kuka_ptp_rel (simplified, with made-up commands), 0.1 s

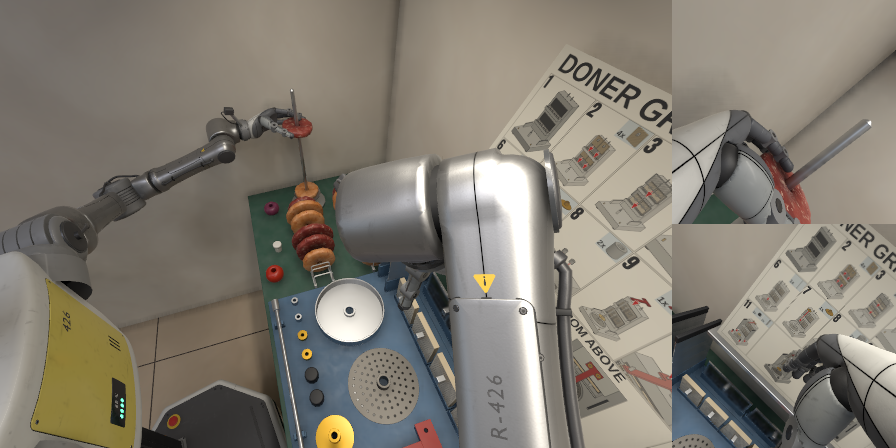R joints 89 59 -43 95 -107 100 -130, 620 -169 511, 0 0 -100, 100 0 0, 104, tips 9 -10 133, 25 112 135, 7 113 135, -11 113 131. L joints 5 60 5 102 52 -20 95, 686 550 350, 72 -68 -11, -69 -73 -1, 71, tips 10 3 135, 24 -70 133, 7 -100 136, -11 -79 131. Torso joints 689. Base. Camera 400 -318 899, 28 60 -75, 88 -46 -4

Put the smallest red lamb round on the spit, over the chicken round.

L: PTP_REL {A1 -0.46, A2 -0.87, A3 -1.67, A4 -1.39, A5 0.18, A6 2.00, A7 -1.76}
L: GRIP(56.2)
